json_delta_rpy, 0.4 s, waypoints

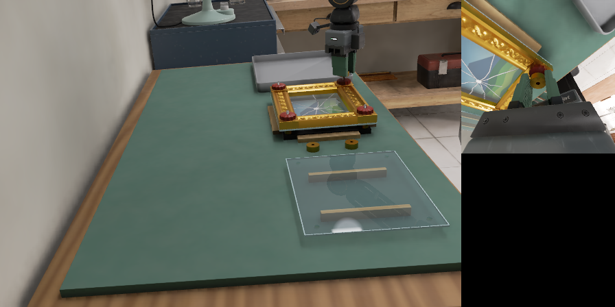R 466 -73 98, 0 0 -100, -41 -91 0, 25. Base. Camera 362 1163 448, 30 -86 -42, -95 -29 -8

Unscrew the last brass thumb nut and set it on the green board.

{"arm": {"position": {"x": 23.3, "y": -21.4, "z": 3.2}, "rotation": {"roll": 0.0, "pitch": 0.0, "yaw": -18.1}, "grip": 0.00}, "base": {"forward": 0.1, "left": 0.0, "turn_left": 0.0}}
